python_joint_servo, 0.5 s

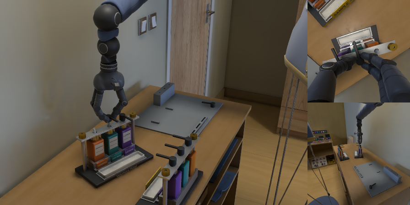R joints 89 30 -106 93 -72 -3 133, 806 -128 209, 3 2 -100, 94 34 4, 10, tips 0 -16 176, 15 15 177, -15 17 178. Torso joints 883. Base. Camera 705 1090 841, -5 -90 -43, -100 5 1
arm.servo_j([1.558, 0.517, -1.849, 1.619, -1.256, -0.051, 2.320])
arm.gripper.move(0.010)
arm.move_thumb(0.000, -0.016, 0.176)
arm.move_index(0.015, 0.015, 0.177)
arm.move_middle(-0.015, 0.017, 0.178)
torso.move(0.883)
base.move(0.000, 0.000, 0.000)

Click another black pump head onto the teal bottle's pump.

arm.servo_j([1.554, 0.513, -1.858, 1.632, -1.252, -0.089, 2.326])
arm.gripper.move(0.000)
arm.move_thumb(0.000, 0.005, 0.166)
arm.move_index(0.015, -0.002, 0.170)
arm.move_middle(-0.015, -0.002, 0.170)
